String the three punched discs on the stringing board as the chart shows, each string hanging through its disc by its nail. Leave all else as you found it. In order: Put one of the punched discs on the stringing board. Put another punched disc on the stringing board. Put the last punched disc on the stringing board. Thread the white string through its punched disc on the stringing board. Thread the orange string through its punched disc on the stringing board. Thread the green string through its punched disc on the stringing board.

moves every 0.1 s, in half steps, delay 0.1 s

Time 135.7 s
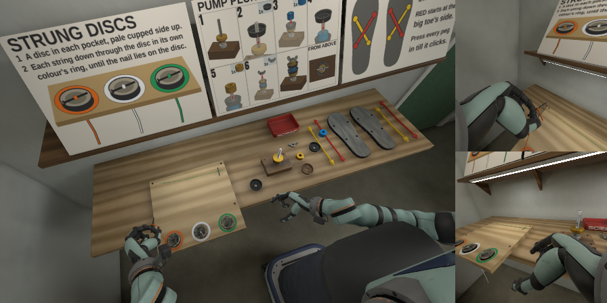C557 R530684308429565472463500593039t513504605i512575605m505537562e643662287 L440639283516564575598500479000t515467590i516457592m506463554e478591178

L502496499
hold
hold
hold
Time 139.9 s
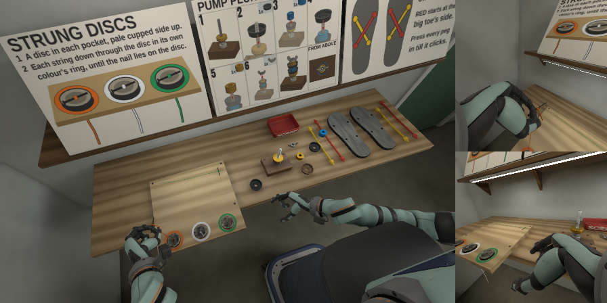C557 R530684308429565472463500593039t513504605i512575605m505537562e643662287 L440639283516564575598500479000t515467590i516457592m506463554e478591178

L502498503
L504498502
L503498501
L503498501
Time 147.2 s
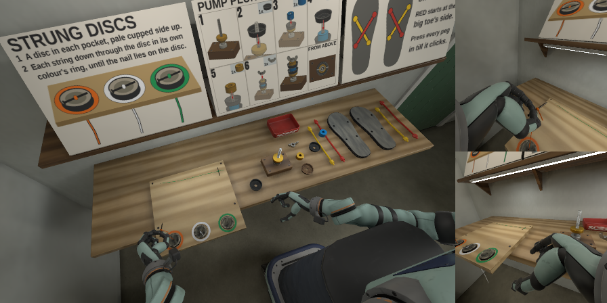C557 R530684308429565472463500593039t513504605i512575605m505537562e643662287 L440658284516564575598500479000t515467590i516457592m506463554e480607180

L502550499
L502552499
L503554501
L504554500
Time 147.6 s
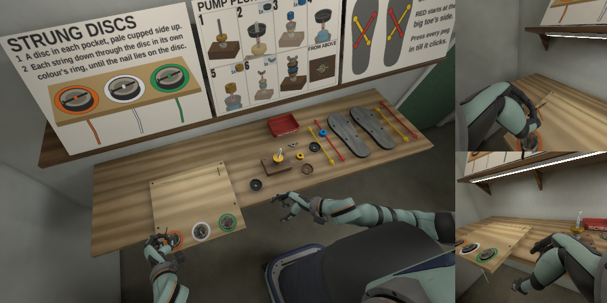C557 R530684308429565472463500593039t513504605i512575605m505537562e643662287 L440671284516564575598500479000t515467590i516457592m506463554e483617182

L503554498
L502552499
L500548500500500500500
L502544499
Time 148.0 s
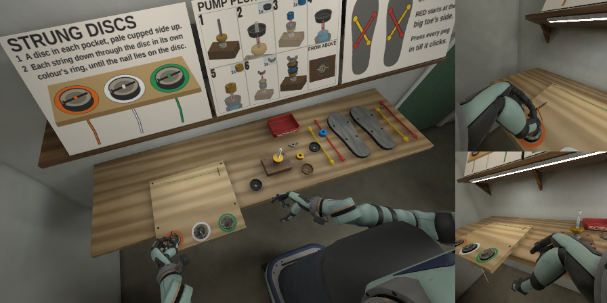C557 R530684308429565472463500593039t513504605i512575605m505537562e643662287 L440683284516564575598500479000t515467590i516457592m506463554e486626185

L503536498
L503524501
L502516499
L502508499
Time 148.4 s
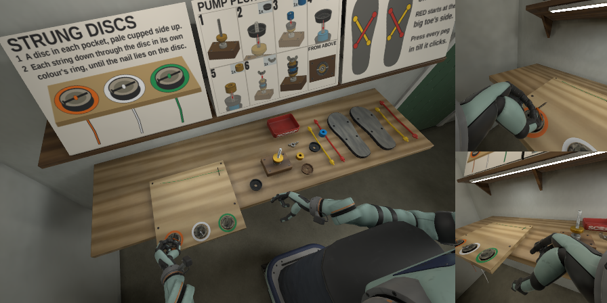C557 R530684308429565472463500593039t513504605i512575605m505537562e643662287 L440691284517564575598500479000t515467590i516457592m506463554e488632188

hold
hold
L500500500488500503500
L500504500478500506500e472478507
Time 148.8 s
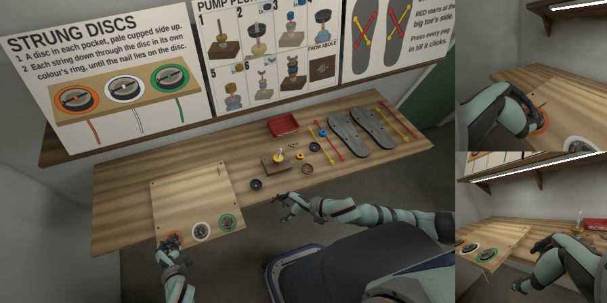C557 R530684308429565472463500593039t513504605i512575605m505537562e643662287 L440692284516565574598500479000t515467590i516457592m506463554e489633189

L499506503472500507500
L499506503467500507500
L498506501466500508500
L499508503467500507500
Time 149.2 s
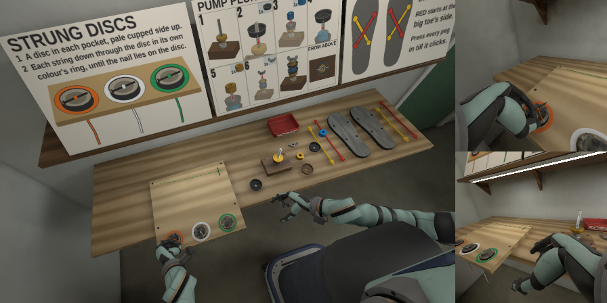C557 R530684308429565472463500593039t513504605i512575605m505537562e643662287 L440695283513581557598500479000t515467590i516457592m506463554e482628191

L499508503467500507500
L497506502468500509500
L497502502476500507500
L499500503483500503500
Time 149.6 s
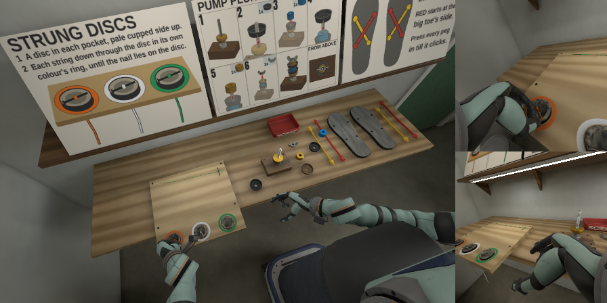C557 R530684308429565472463500593039t513504605i512575605m505537562e643662287 L438698283508593537598500479000t515467590i516458592m506463554e476625197

L503500501489500502500
L502498499494500501500
hold
hold
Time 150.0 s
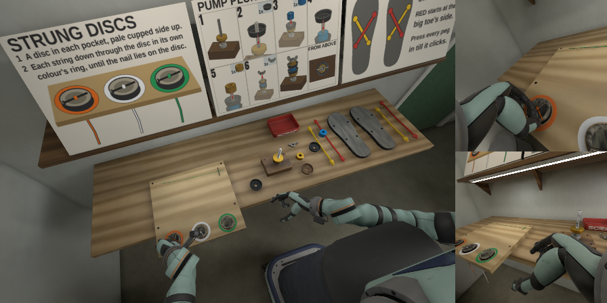C557 R530684308429565472463500593039t513504605i512575605m505537562e643662287 L438698283507595530598500479000t515467590i516457592m506463554e474624200

hold
hold
hold
hold
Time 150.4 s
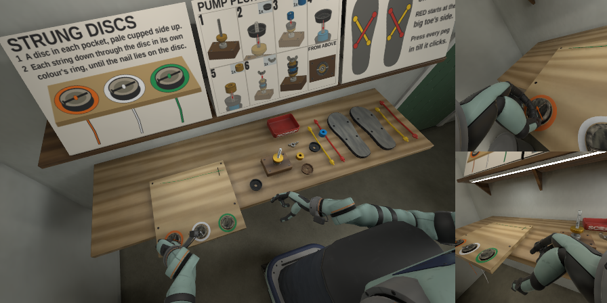C557 R530684308429565472463500593039t513504605i512575605m505537562e643662287 L438698283507595530598500479000t515467590i516457592m506463554e474624200

hold
hold
hold
hold
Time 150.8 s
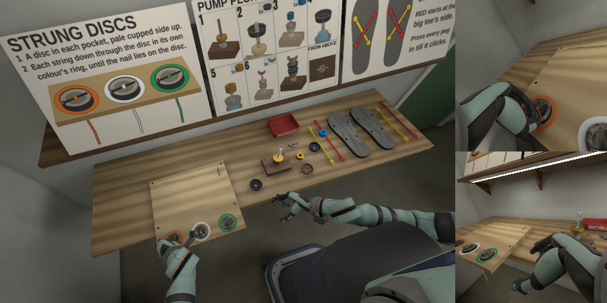C557 R530684308429565472463500593039t513504605i512575605m505537562e643662287 L438698283507595530598500479000t515467590i516457592m506463554e474624200

hold
hold
hold
hold
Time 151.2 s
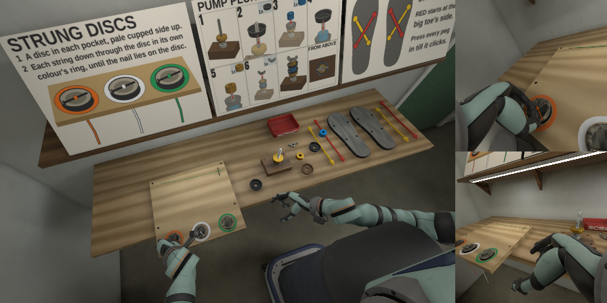C557 R530684308429565472463500593039t513504605i512575605m505537562e643662287 L438698283507595530598500479000t515467590i516457592m506463554e474624200

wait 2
Lt500499499i500502499
Lt500501500i500499500
hold
Lt500502500i500498500
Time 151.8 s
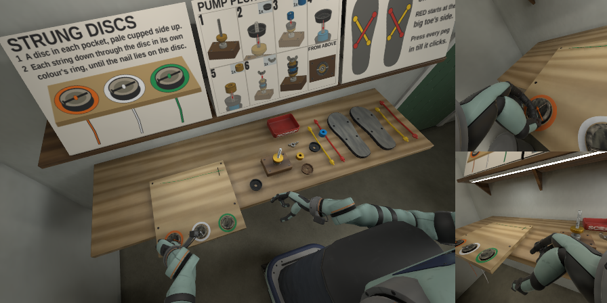C557 R530684308429565472463500593039t513504605i512575605m505537562e643662287 L438698283507595530598499479000t515468590i516457592m506463554e474624200

Lt500503500i500497500
Lt500506500i499492500m500500502
Lt500506500i499492500m500500505
Lt500503500i499494500
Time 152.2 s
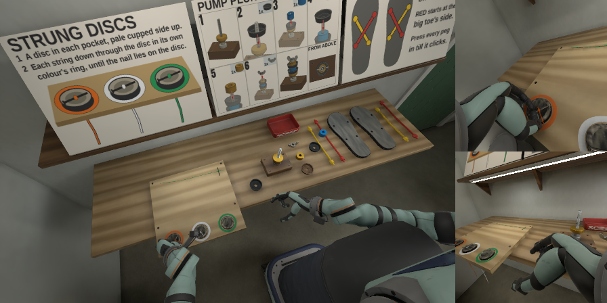C557 R530684308429565472463500593039t513504605i512575605m505537562e643662287 L438698283507595530598500479002t515472590i516451592m506463555e474624200

Lm500500505
Lm500501504
hold
hold
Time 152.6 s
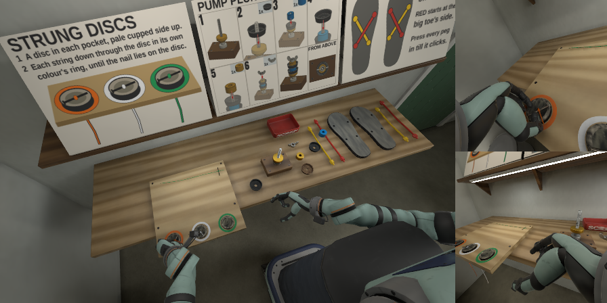C557 R530684308429565472463500593039t513504605i512575605m505537562e643662287 L438698283507595530598499479006t515474590i515447592m506464561e474624200

hold
hold
hold
hold
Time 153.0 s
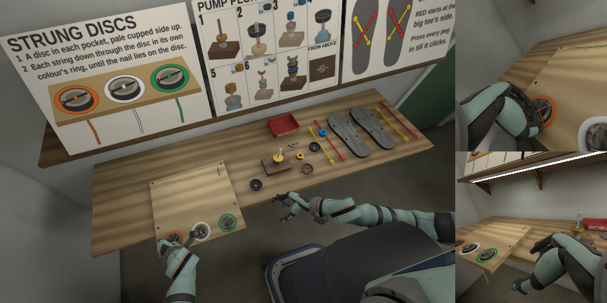C557 R530684308429565472463500593039t513504605i512575605m505537562e643662287 L438698283507595530598500479006t515474590i515447592m506464562e474624200

hold
hold
hold
hold
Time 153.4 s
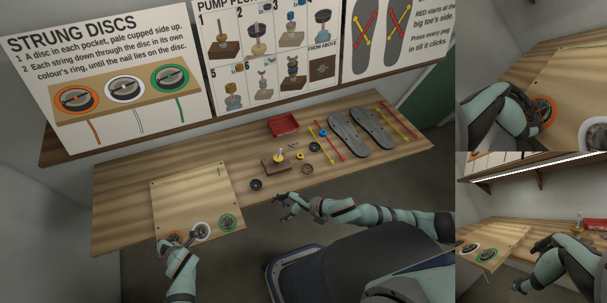C557 R530684308429565472463500593039t513504605i512575605m505537562e643662287 L438698283507595530598500479006t515474590i515447592m506464562e474624200

hold
hold
hold
hold
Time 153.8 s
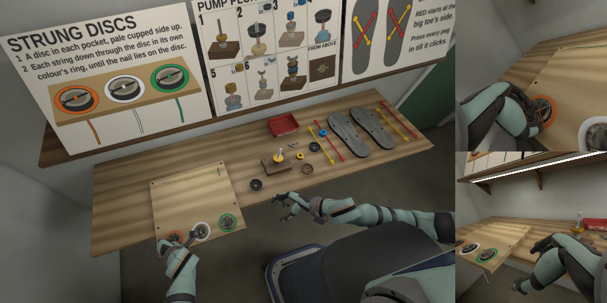C557 R530684308429565472463500593039t513504605i512575605m505537562e643662287 L438698283507595530598500479006t515474590i515447592m506464562e474624200

hold
hold
hold
hold
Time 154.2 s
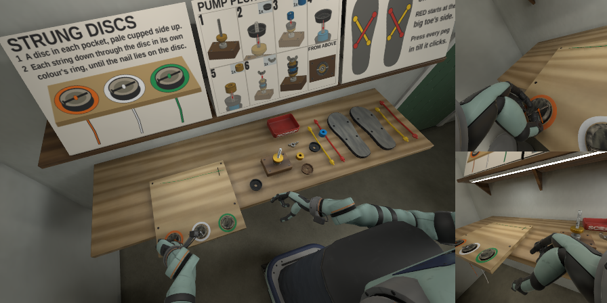C557 R530684308429565472463500593039t513504605i512575605m505537562e643662287 L438698283507595530598500479006t515474590i515447592m506464562e474624200

hold
hold
L500478496
L501458495
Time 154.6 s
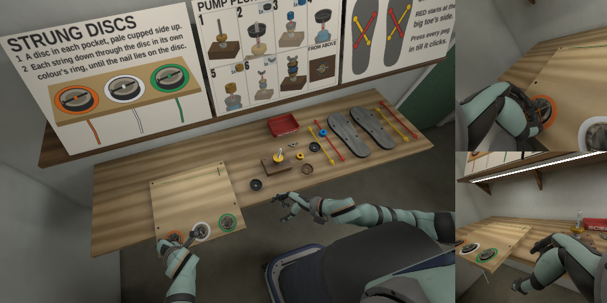C557 R530684308429565472463500593039t513504605i512575605m505537562e643662287 L438698283507595530598499479006t515474590i515447592m506464562e474624200

L515452510505496501500
L530454531512492500500
L545470555518488499500e516542516
L556486574521484500500e531572533
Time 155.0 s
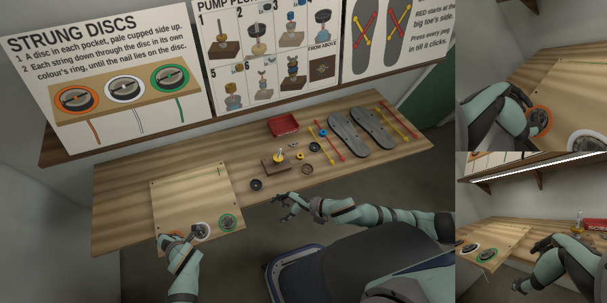C557 R530684308429565472463500593039t513504605i512575605m505537562e643662287 L444688290505592538599501485006t515474590i515447592m506464562e475625200

L560494581523482500500e542584545
L562496580523482500500
L562494580523484500500
L564494579523484500500
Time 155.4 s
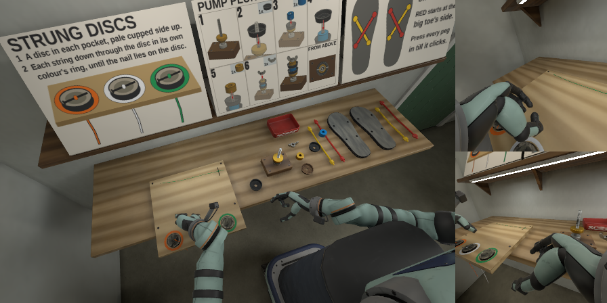C557 R530684308429565472463500593039t513504605i512575605m505537562e643662287 L455687307499586552600503497006t515474590i515447592m506464562e482639208

L564494579523482500500e559562566
L562496580523484500500e556552569
L562496580523484500500e560544572
L561496578523482500500e561536573
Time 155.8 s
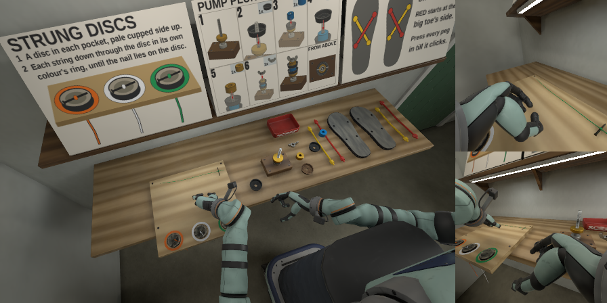C557 R530684308429565472463500593039t513504605i512575605m505537562e643662287 L468687326491575565599502511006t515474590i515447592m506464562e495654223

L554500573522484501500e563526570
L544506565519488501500e568522562
L528512544512494500500e555514544
L511518524504498500500e536508526
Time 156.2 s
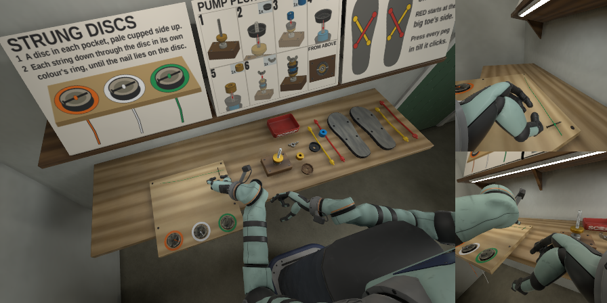C557 R530684308429565472463500593039t513504605i512575605m505537562e643662287 L478688342483565574598500522006t515474590i515447592m506464562e509660239

L502514511
L498508501
hold
hold
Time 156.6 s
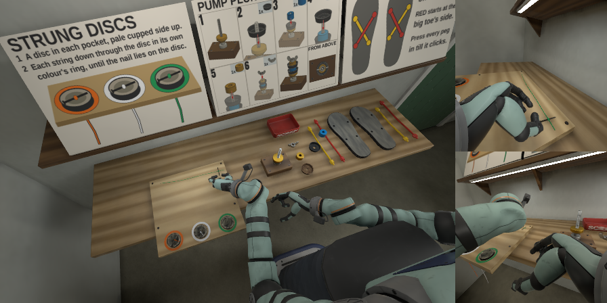C557 R530684308429565472463500593039t513504605i512575605m505537562e643662286 L478691344483564575598500522006t515474590i515447592m506464562e513661243

L502496499
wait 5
L499496498
hold
hold
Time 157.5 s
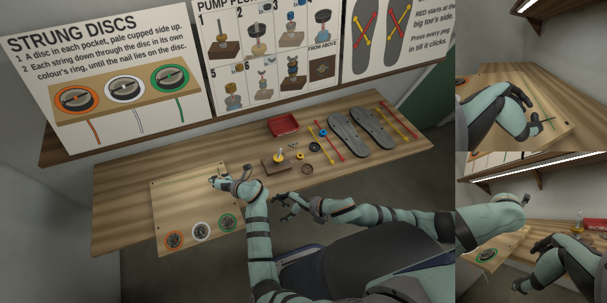C557 R530684308429565472463500593039t513504605i512575605m505537562e643662287 L478691344483564575598500522006t515474590i515447592m506464562e513661243

hold
L500512512
L496526525500498500500
L494528529
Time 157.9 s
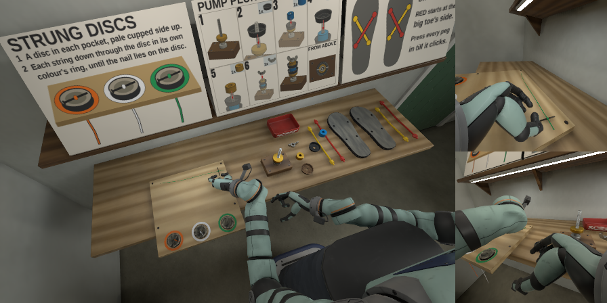C557 R530684308429565472463500593039t513504605i512575605m505537562e643662287 L477693346483564575598500522006t515474590i515447592m506464562e513661244

L496526525
L498520517
L500514507
L501506502
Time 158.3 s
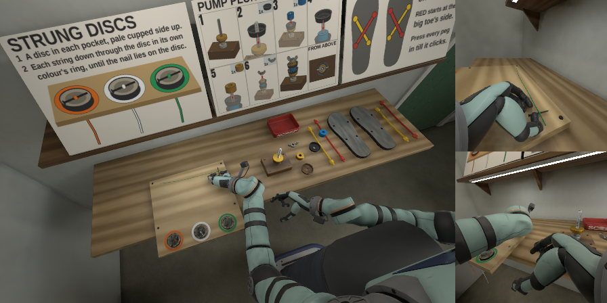C557 R530684308429565472463500593039t513504605i512575605m505537562e643662287 L476699352482564575597500523006t515474590i515447592m506464562e513659251

L503502501
Lm499499501
hold
hold
hold
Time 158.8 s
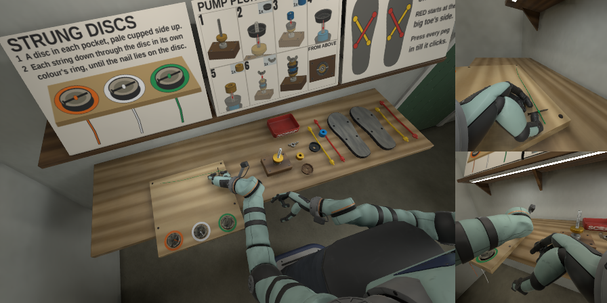C557 R530684308429565472463500593039t513504605i512575605m505537562e643662287 L476700352482564575597500523006t515474590i515447591m505463563e513659253

L502498499t500498500i500502500
Lt499496500i500505500
hold
Li500505500
Lt500498500i501505500
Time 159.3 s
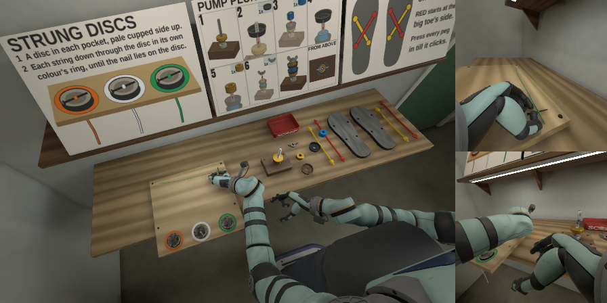C557 R530684308429565472463500593039t513504605i512575605m505537562e643662287 L476700352482564575597500523000t515470590i515451592m505463563e513659252

Lt500498500i501505500
Lt500497500i501505500
Lt500497501
Lt500496501
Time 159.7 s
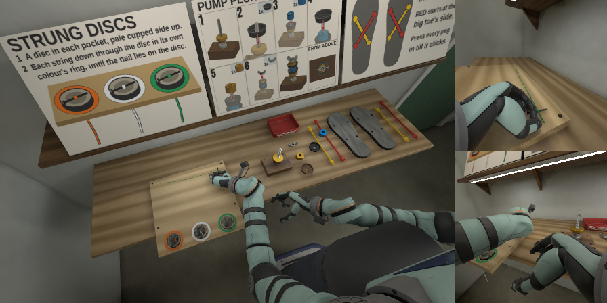C557 R530684308429565472463500593039t513504605i512575605m505537562e643662287 L476700352483564575597500523000t515468590i516456592m505463563e513659252

Lt500501500
Lt499499498i500504498m501500498
Lt499498497i500505497m501500497
Lt500496498
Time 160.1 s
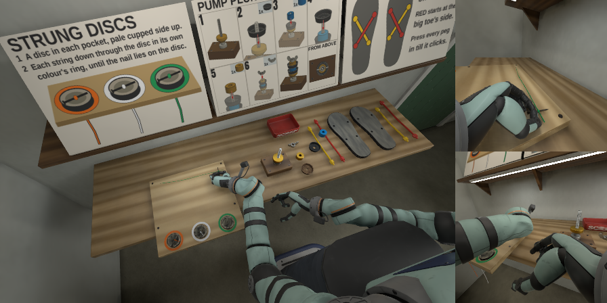C557 R530684308429565472463500593039t513504605i512575605m505537562e643662287 L476700352482564575597500523000t515468590i516457592m505463561e513659252

Lm500500497
hold
L502488496500504500500m500500497
L502472492500514500500e495504475
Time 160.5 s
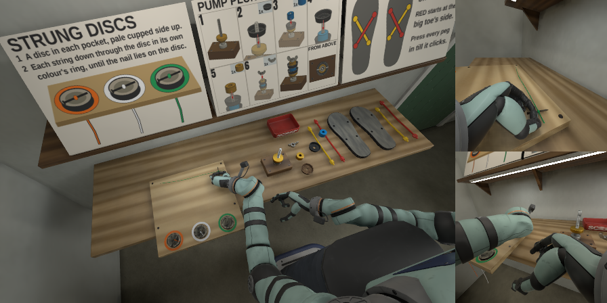C557 R530684308429565472463500593039t513504605i512575605m505537562e643662287 L476699352483564575598500521000t515468590i516457592m505463558e512659252

L499458487500522500500t500496498m500500497e481504460
L498448480502530499500t500497498i501503498
L500446479503536501500m500500499
L501446478501536502500
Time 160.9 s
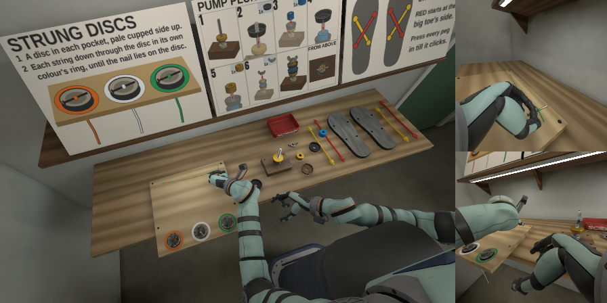C557 R530684308429565472463500593039t513504605i512575605m505537562e643662287 L476691349497564577600500503000t515468590i516457592m505463556e508659244

L502448476500536500500t500496499
L503448473500538500500i500504498
L503450466500538500500t500496498m500500499e417448448
L505452460500536500500e416436447
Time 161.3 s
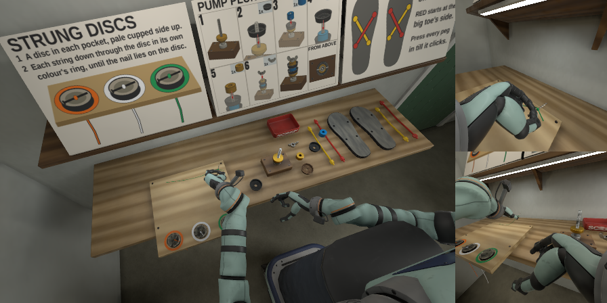C557 R530684308429565472463500593039t513504605i512575605m505537562e643662287 L477680343518565574597501476000t515468591i516457592m505463556e494654232

L504456454500536500500i501504497e421428446
L505458449501538497500t501496498m500500499
L506458446501538497500
L508458442500538500500
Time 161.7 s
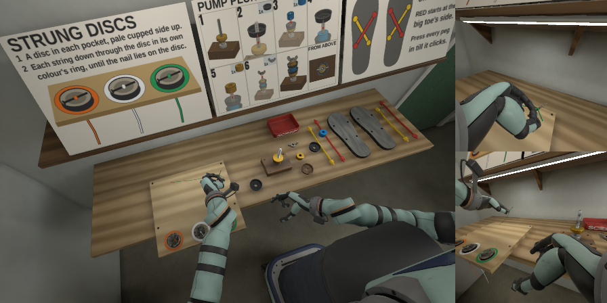C557 R530684308429565472463500593039t513504605i512575605m505537562e643662287 L479671332538564567587500450000t515468590i516458592m505463554e477639220

L507458440500538500500
L507460440500536500500
L508460442500536500500
L508460442499538498500
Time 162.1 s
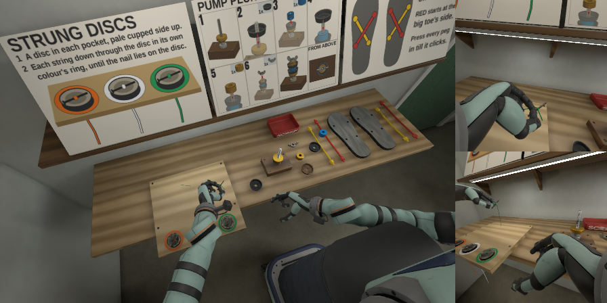C557 R530684308429565472463500593039t513504605i512575605m505537562e643662287 L481663319554565554570501428000t515468590i516458592m505463554e466615210

L506460443499538498500
L506460443499536498500
L506458443500536500500
L507458445500534500500
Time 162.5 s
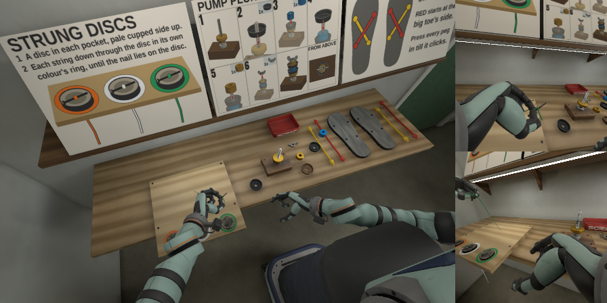C557 R530684308429565472463500593039t513504605i512575605m505537562e643662287 L483655306567565536548500412000t515467590i516458592m505463554e460587211

L507460457499528498500
L505462472499518498500
L503464485500510500500
L502466492
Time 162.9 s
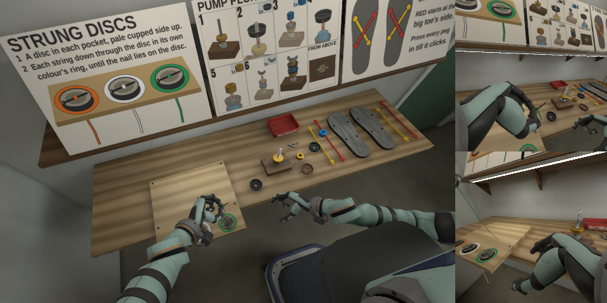C557 R530684308429565472463500593039t513504605i512575605m505537562e643662287 L484647298573564524532500405000t515467590i516458592m505463554e462568216

L504468495t500497498i500503498e515452526
L503468498t500498499i500502499m500500501
L503476498m500500502
L503484498
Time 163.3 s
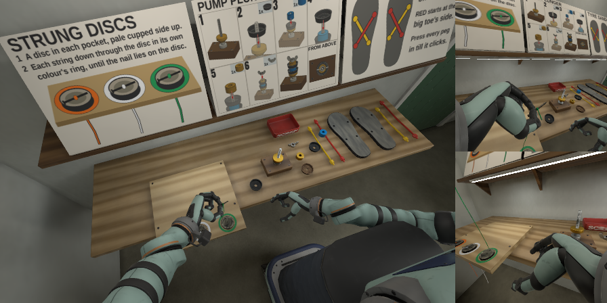C557 R530684308429565472463500593039t513504605i512575605m505537562e643662287 L484640298573565523531500405000t515467590i516458592m505463555e465557221

L501490497m500500502
hold
L502496499500502500500
hold
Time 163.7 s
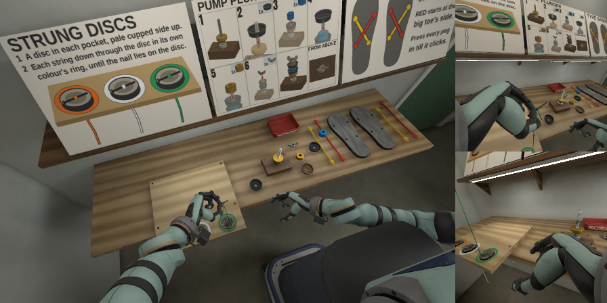C557 R530684308429565472463500593039t513504605i512575605m505537562e643662287 L484639297573564523531500405000t515467590i516458592m505463557e466554222

hold
L503498498
hold
hold
